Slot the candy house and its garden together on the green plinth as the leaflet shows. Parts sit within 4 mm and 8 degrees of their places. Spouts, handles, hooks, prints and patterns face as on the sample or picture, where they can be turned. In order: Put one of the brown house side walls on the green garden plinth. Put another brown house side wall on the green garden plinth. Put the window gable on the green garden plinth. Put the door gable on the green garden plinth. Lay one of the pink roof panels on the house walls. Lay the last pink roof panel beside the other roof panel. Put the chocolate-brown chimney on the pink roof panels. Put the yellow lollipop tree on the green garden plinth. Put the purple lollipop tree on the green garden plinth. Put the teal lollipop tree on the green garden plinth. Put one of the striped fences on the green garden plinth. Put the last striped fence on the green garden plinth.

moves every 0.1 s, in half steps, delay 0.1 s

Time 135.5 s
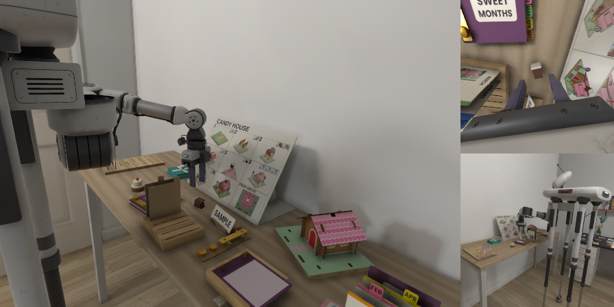C517 R474596477510599494550500587045e378529474

R500496500482500469500
R500498500482500469500
R500502500482500469500
R500504500482500469500
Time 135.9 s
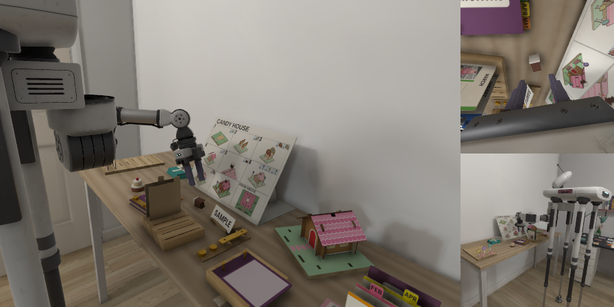C517 R474596477533593482549499587045e366542467

R500506500481498466500
R500512500481498466500
R500522500484500470500
R497540501488502479500
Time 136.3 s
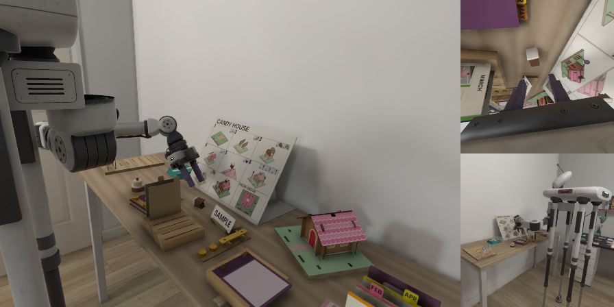C517 R474598477555578471549499587045e359559459

R497556501493500488500
R501560498
R501552498498500499500
R504538497
